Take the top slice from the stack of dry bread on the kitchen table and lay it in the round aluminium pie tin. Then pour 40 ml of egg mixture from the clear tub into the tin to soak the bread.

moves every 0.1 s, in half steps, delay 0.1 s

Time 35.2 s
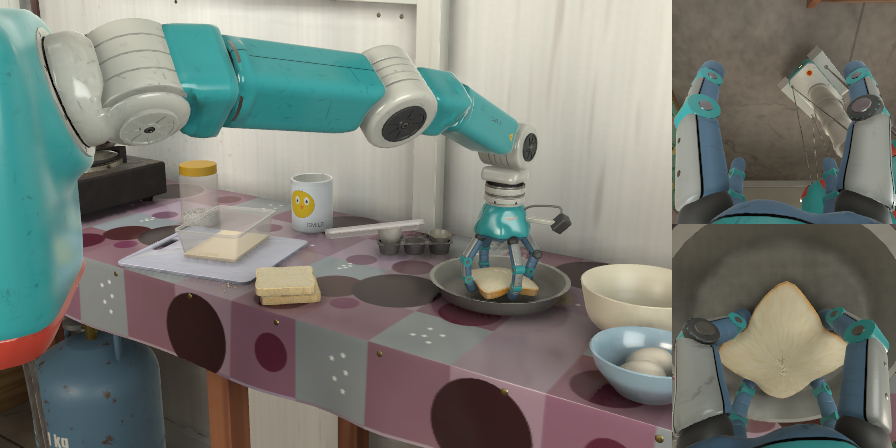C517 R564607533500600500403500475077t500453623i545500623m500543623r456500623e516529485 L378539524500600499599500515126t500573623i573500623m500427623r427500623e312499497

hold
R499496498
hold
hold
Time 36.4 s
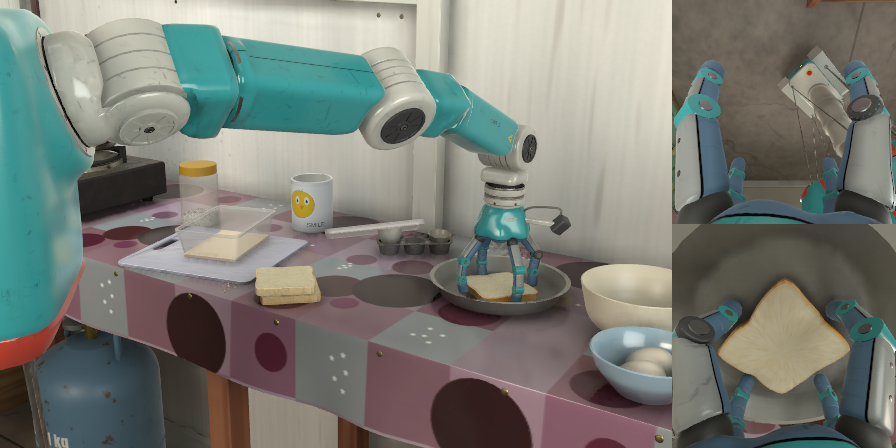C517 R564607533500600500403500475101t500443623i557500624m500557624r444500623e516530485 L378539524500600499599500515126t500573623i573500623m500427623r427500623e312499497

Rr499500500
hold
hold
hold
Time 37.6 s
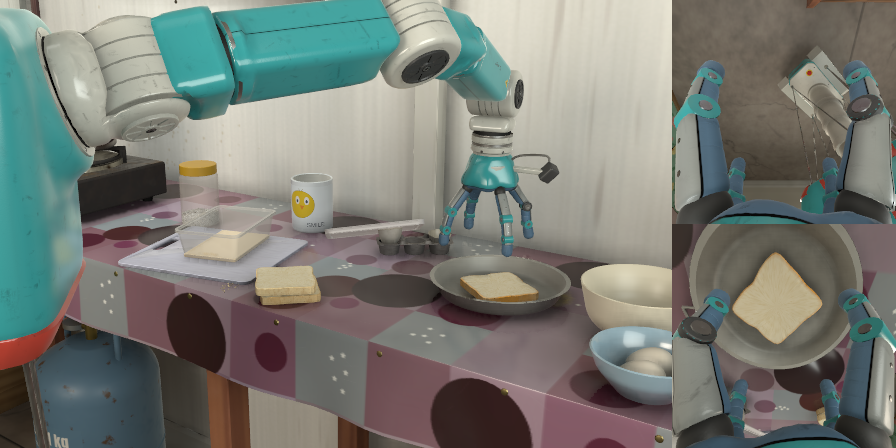C517 R558586534501600500402501478126t500430623i570500623m500570623r430500623e521511477 L378539523500600499599500515126t500573623i573500623m500427623r427500623e312499497

R405472548500514500500t500498500m500501500r499500500e489474516
R403478549501516502500
R402480551501516502500
R405482548498514501500
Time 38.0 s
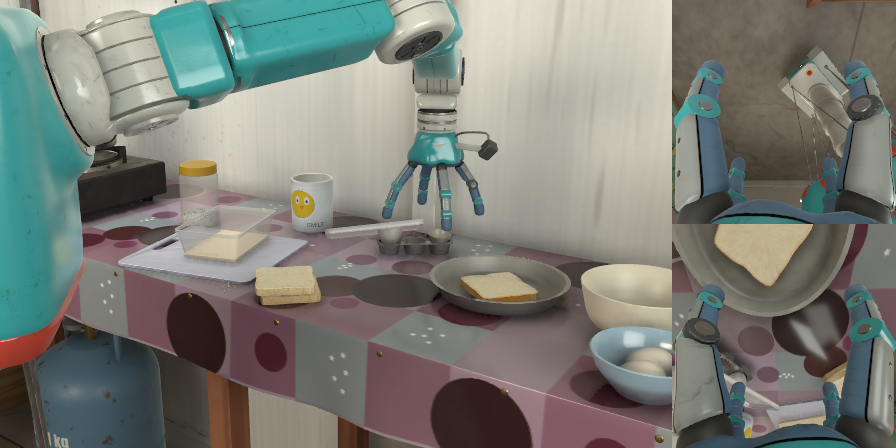C517 R538581545500600500401500489126t500427623i573500623m500573623r427500623e519505478 L377539524500600499599500515126t500573623i573500623m500427623r427500623e312499497

R403482549500514500500
R402484551500516500500
R402486551500516500500e463494547
R403486549500516500500
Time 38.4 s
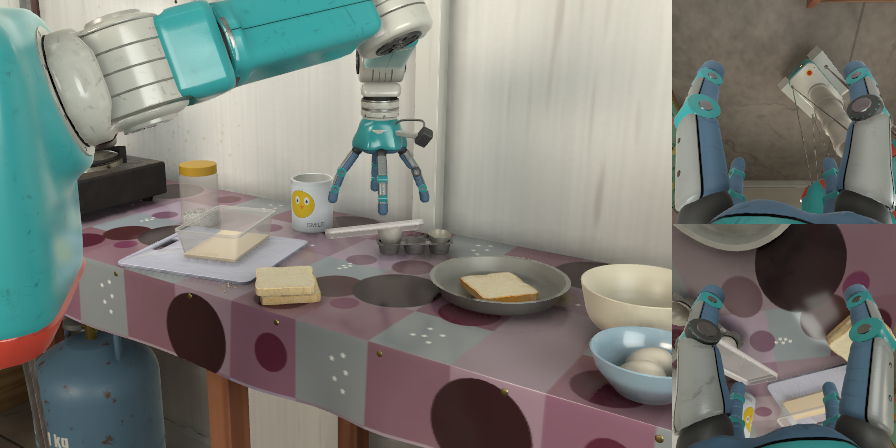C517 R517578556500600500400500500126t500427623i573500623m500573623r427500623e514504486 L378539523500600499599500515126t500573623i573500623m500427623r427500623e312499497

R403486549501516502500
R403490549501516502500
R403492549500516500500
R402492551500514500500
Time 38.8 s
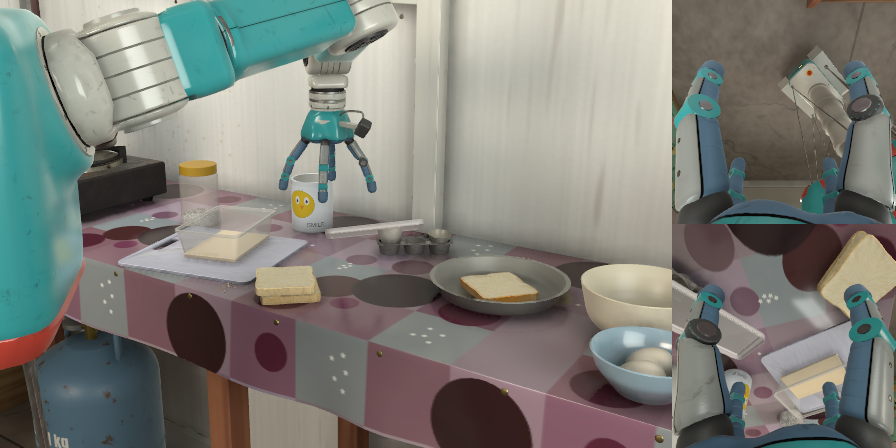C517 R496576568500600501401500512126t500427623i573500623m500573623r427500623e505504496 L378539523500600499599500515126t500573623i573500623m500427623r427500623e312499497

R403492549500514500500e429506557
R403494549500516500500e422506552
R403494549500516500500
R405496548500514500500
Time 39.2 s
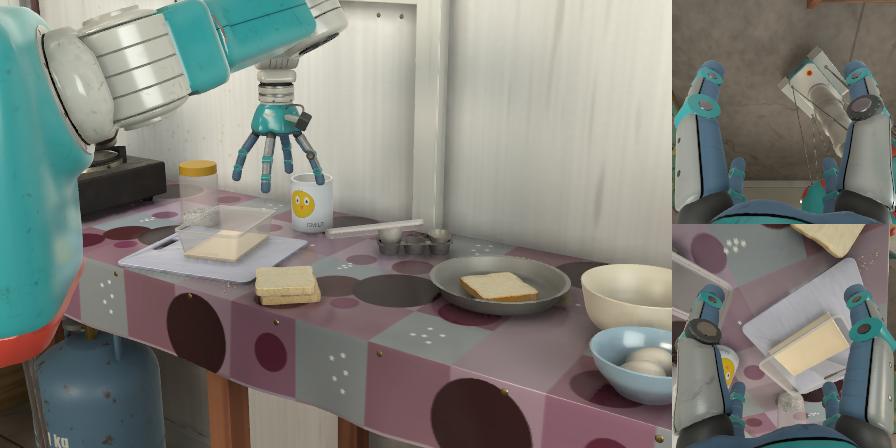C517 R476575579500600500403500523126t500427623i573500623m500573623r427500623e490505508 L377539524500600499599500515126t500573623i573500623m500427623r427500623e312499497

R410494548500514500500
R420496542500514500500
R440496529501510502500
R463496516
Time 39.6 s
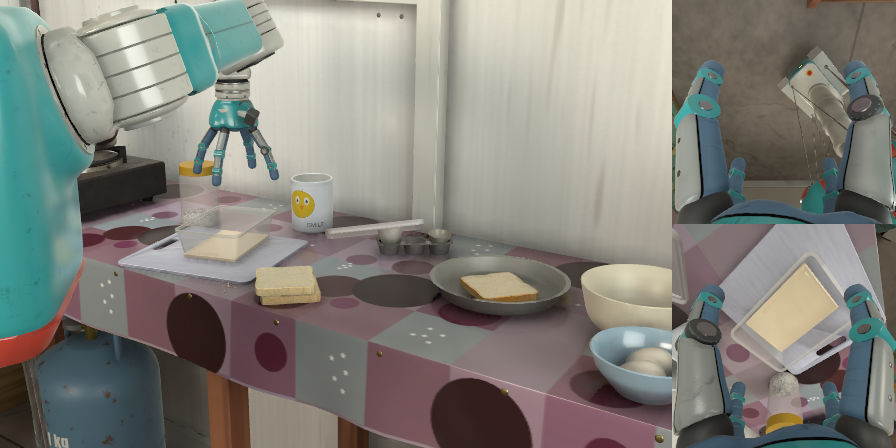C517 R457575589500600500405500533126t500427623i573500623m500573623r427500623e469512517 L377539524500600499599500515126t500573623i573500623m500427623r427500623e312499497

R485496507502502499500
hold
hold
hold
hold
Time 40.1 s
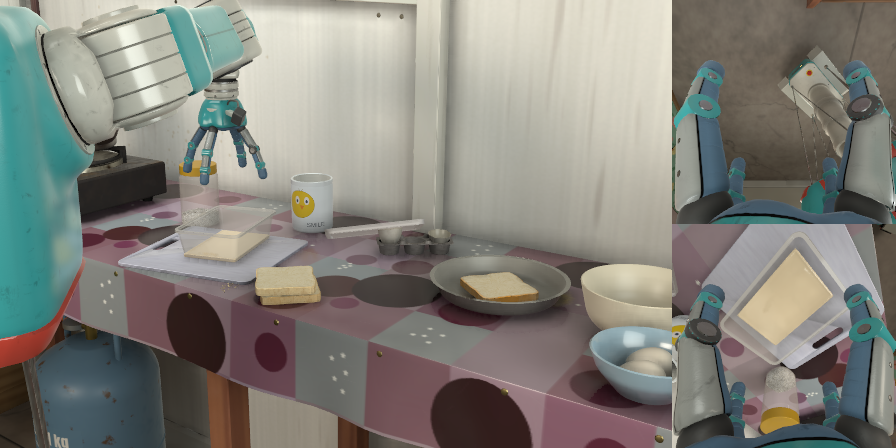C517 R454574591500600500406500534126t500427623i573500623m500573623r427500623e462514519 L378539524500600499599500515126t500573623i573500623m500427623r427500623e312499497

Rt500498499i502500499m500502499r498500499
Rt500489495i511500495m500511495r489500495
Rt500478486i522500486m500523486r477500486
Rt500473479i528500479m500528479r472500479
Rt500478480i523500480m500523480r477500480
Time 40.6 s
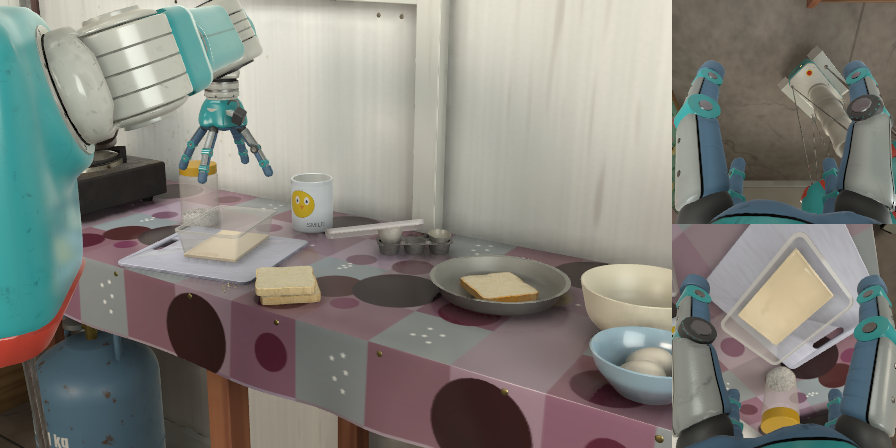C517 R454574591500600500406500534126t500412615i587500616m500587616r413500616e462514519 L378539524500600499599500515126t500573623i573500623m500427623r427500623e312499497

Rt500487487
hold
hold
hold
R500502500e496512500 L502502499e500504500
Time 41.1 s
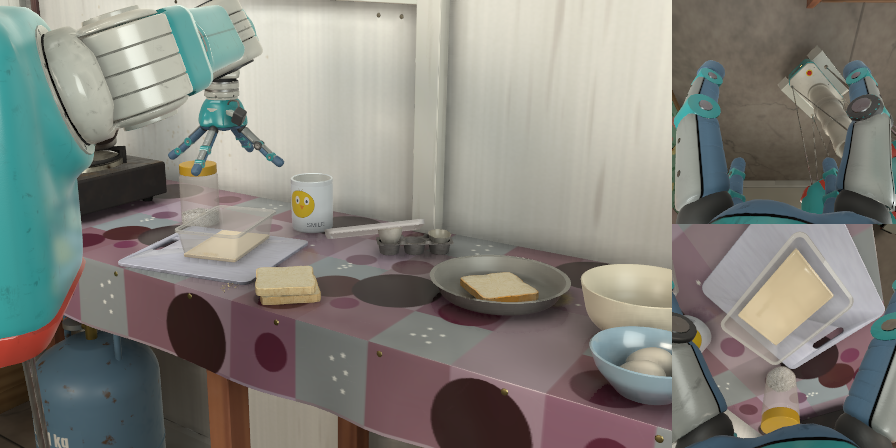C517 R454574591500600500406500534126t500395599i604500601m500603601r396500600e462514519 L377539524500600499599500515126t500573623i573500623m500427623r427500623e312499497

R500516500e501536502 L502516499e500514500
R499534498e508558502 L501532497e498528501
R502546499e510570501 L499546498e497538502
R502540499e508560502 L500542500e497536502
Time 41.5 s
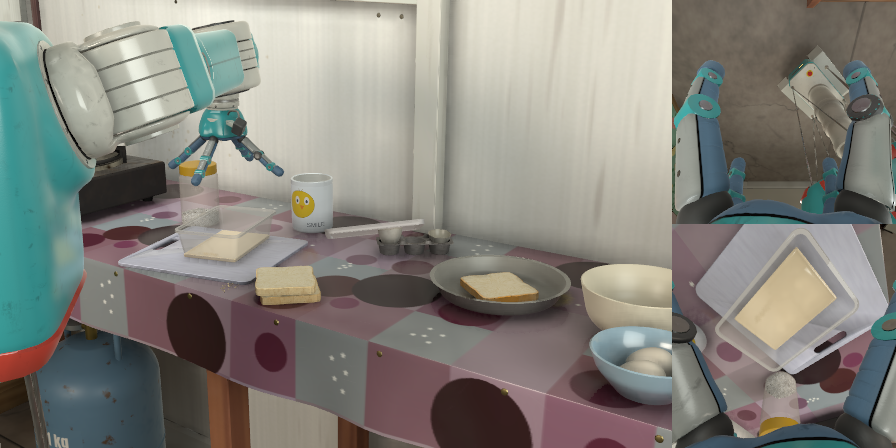C517 R454580591500600500406500534126t500395599i604500601m500603601r396500600e463521519 L378544524500600499599500515126t500573623i573500623m500427623r427500623e311502497

R501532497e508550502 L499534498e498532501
R500526500e508546502 L501528497e498530501
R502532499e508556502 L501534497e499534503
R502530499e508558502 L501532497e499536503
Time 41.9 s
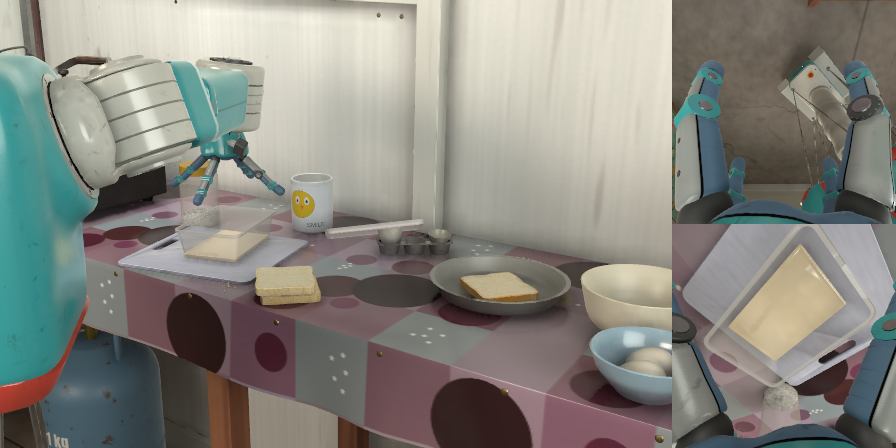C517 R454588591500600500406500534126t500395599i604500600m500603601r396500600e464533519 L378553524500600499599500515126t500573623i573500623m500427623r427500623e311509498

R500516500e506550501 L501518497e499524503
Re500528500 L501502497
R499494498501500502500
hold
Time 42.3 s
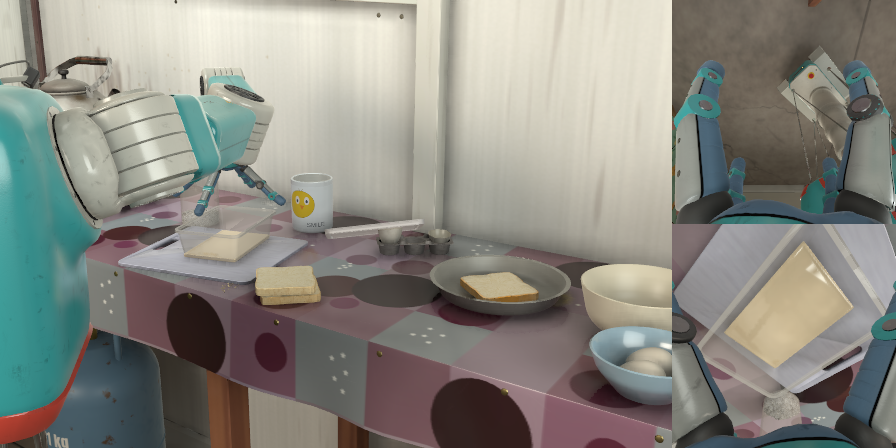C517 R454592591500600500406500534126t500395599i604500600m500603601r396500600e466543519 L378556524500600499599500515126t500573623i573500623m500427623r427500623e311514498

R501500497
hold
R501504497
R501514494
